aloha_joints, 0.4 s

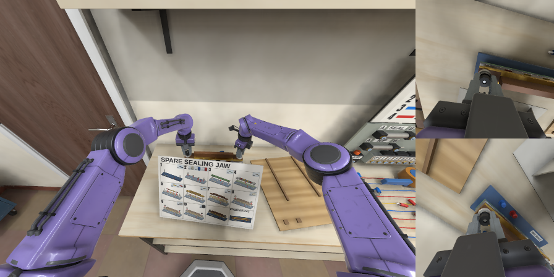R joints 96 13 56 49 93 83 -48, 648 -155 104, 0 0 -100, -81 59 0, 24. L joints 106 -1 20 49 -3 -71 41, 647 145 104, 0 0 -100, 5 -100 0, 24. Torso joints 805. Base. Camera 132 4 706, 72 3 -69, 5 -100 0
[1.853, -0.020, 0.357, 0.851, -0.050, -1.242, 0.716, 0.25, 1.674, 0.232, 0.978, 0.860, 1.627, 1.449, -0.846, 0.26, 0.805, 0.000, 0.000, 0.000]

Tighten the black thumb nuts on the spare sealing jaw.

[1.803, 0.065, 0.561, 0.844, -0.284, -1.298, -0.158, 0.14, 1.672, 0.233, 0.976, 0.861, 1.628, 1.442, 0.143, 0.14, 0.807, 0.000, 0.000, 0.000]
